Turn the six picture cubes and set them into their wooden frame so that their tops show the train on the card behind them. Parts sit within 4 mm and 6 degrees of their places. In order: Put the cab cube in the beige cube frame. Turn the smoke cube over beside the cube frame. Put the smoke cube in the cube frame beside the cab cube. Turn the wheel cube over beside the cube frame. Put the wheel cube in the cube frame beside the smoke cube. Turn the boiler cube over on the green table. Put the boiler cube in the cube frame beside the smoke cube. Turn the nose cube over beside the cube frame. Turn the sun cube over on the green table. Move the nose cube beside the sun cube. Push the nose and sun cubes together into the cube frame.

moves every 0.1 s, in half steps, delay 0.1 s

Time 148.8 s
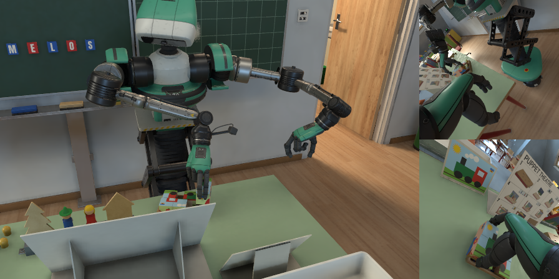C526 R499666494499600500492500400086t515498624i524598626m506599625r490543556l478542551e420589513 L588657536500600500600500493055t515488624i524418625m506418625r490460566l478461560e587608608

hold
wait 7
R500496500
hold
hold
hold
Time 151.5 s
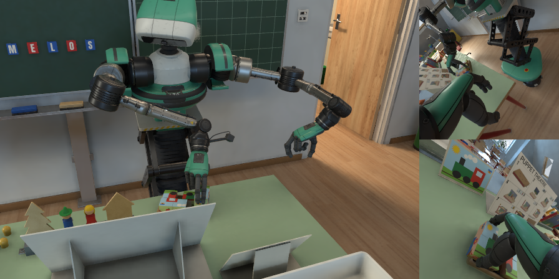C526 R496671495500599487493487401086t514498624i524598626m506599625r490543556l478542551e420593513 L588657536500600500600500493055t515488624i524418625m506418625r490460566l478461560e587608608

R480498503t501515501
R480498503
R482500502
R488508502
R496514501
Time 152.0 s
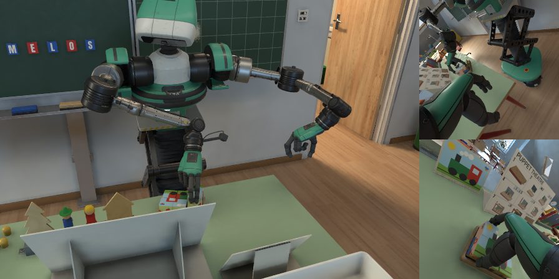C526 R491671495500599487492487401086t515498624i524598626m506599625r490543556l478542551e416594512 L588657536500600500600500493055t515488624i524418625m506418625r490460566l478461560e587608608

R501512506
R503506510
R503504504506500499500
R500508498512500498500
R499514492514500498500
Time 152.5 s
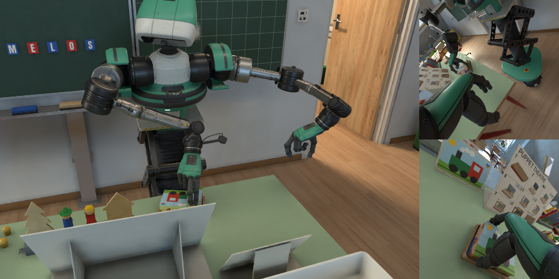C526 R491674496500600490492491401085t515498624i524599626m506599625r490543556l478542551e416595512 L588657536500600500600500493055t515488624i524418625m506418625r490460566l478461560e587608608

R497518492514500498500
R497518494510500499500
R499514496
R500508500502500500500
hold
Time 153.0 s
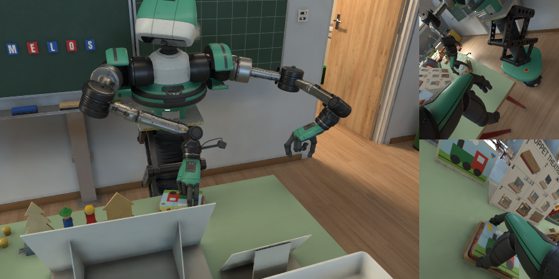C526 R491679495501600499493499400086t515498624i524599626m506599625r490543556l478542551e414598512 L588657536500600500600500493055t515488624i524418625m506418625r490460566l478461560e587608608

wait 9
Rt500513501i500492501m500495500
Rt500505501i500497501m500498500
Rt500499500i500501500m500501500
Rt500499500i500501500m500501500
Rt500499500i500501500m500502500
Rt500498500i500502500m500502500
Rt500495500i500504499m500504500
Rt500493499i500504499m500504500r500499502l500499501
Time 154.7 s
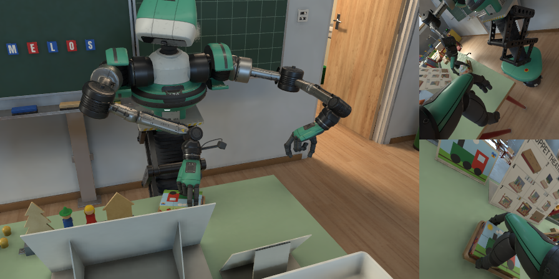C526 R491679495501600500492500400092t515495624i524602625m506602625r490543556l478542551e414598512 L588657536500600500600500493055t515488624i524418625m506418625r490460566l478461560e587608608

Rr500498506l501498505
Rr500498504l500498504
Ri500499500r500498507l501498506
Rt501500500
Rr500499505l501500504
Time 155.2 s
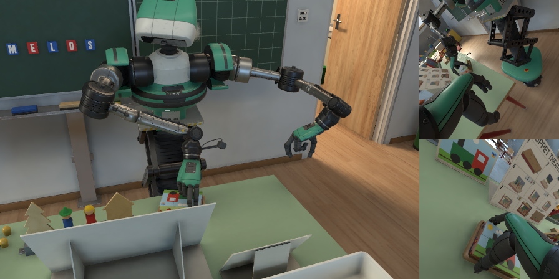C526 R491679495501600500492500400096t514488623i524605625m506605625r490540563l479539556e414598512 L588657536500600500600500493055t515488624i524418625m506418625r490460566l478461560e587608608

Rr500500502l500500502
hold
R500500500
hold
R500494500
R500484500
R499468504e498476500
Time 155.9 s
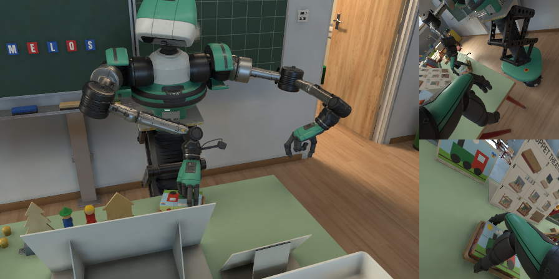C526 R491678495501600500492500400096t515489623i524605624m506605625r490540566l479539559e414597512 L588657536500600500600500493055t515488624i524418625m506418625r490460566l478461560e587608608

R495452511
R493438521500500502500
R490428534
R488420546
R487418552502500502500e485456506
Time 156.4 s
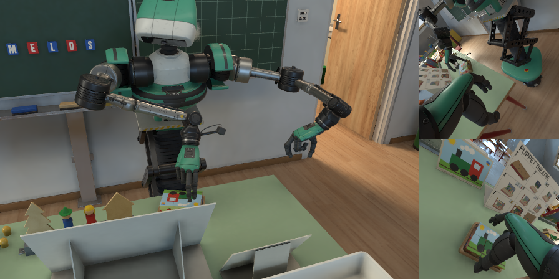C526 R489663501501600500492500400096t515489623i524605624m506605625r490540566l479539559e410588512 L588657536500600500600500493055t515488624i524418625m506418625r490460566l478461560e587608608

R487424552e489454508
R486432548
R489450536
R493464523
R498482512
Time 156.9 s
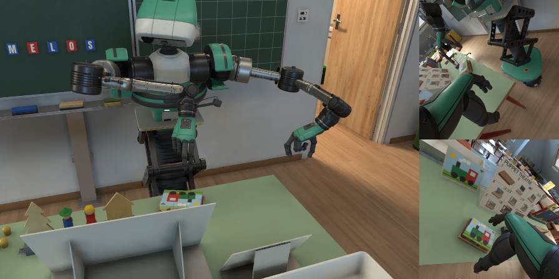C526 R486646513500600500492500400096t515489623i524605624m506605625r490540566l479539559e407580514 L588657536500600500600500493055t515488624i524418625m506418625r490460566l478461560e587608608

hold
hold
R500498500
hold
hold
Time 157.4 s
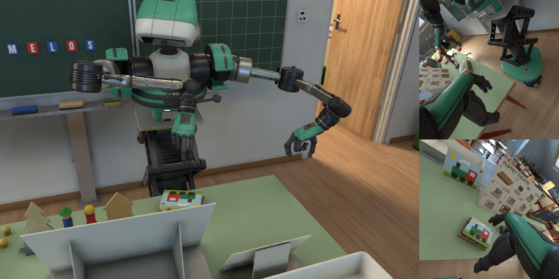C526 R486644514500600500492500400096t515489623i524605624m506605625r490540566l479539559e407579514 L588657536500600500600500493055t515488624i524418625m506418625r490460566l478461560e587608608

hold
hold
hold
hold
hold
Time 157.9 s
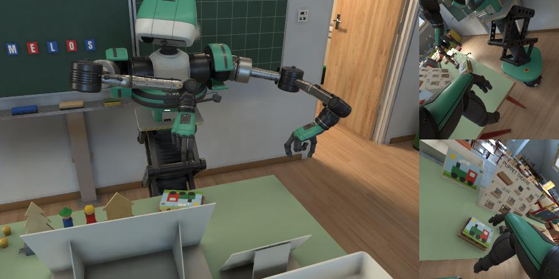C526 R486644514500600500492500400096t515489623i524605624m506605625r490540566l479539559e407579514 L588657536500600500600500493055t515488624i524418625m506418625r490460566l478461560e587608608

hold
hold
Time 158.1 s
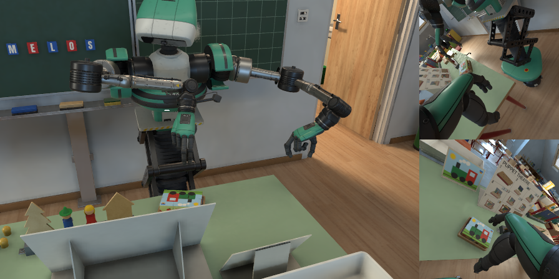C526 R486644514500600500492500400096t515489623i524605624m506605625r490540566l479539559e407579514 L588657536500600500600500493055t515488624i524418625m506418625r490460566l478461560e587608608

hold
hold
hold
hold
hold
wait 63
done
